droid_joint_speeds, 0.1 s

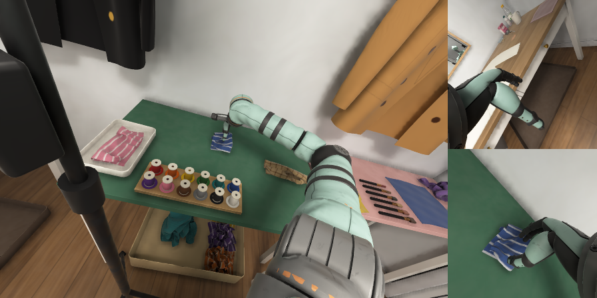R joints -2 84 20 97 77 -87 93, 473 -623 78, 1 1 -100, 53 -85 -1, 44, tips 13 11 104, 17 67 105, 3 67 105. L joints 90 63 -55 95 88 -97 90, 666 220 168, 0 0 -100, -99 -16 0, 81, tips 13 10 103, 18 -89 104, 3 -89 105. Torso joints 111. Base. Head -55 30. Camera 212 -75 498, 31 -71 -63, -78 -57 26

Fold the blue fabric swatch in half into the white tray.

[0.02, -0.02, -0.04, -0.02, -0.04, 0.03, -0.01, 0.51, 0.000, 0.029, 0.000, 0.000, -0.016, 0.000, 0.000, -0.010, 0.000, 0.00, 0.00, 0.00, 0.00, 0.00, 0.00, 0.00, 0.00, 0.000, 0.000, 0.000, 0.000, 0.000, 0.000, 0.000, 0.000, 0.000, 0.000, 0.000, 0.000, 0.00, 0.00, 0.00]
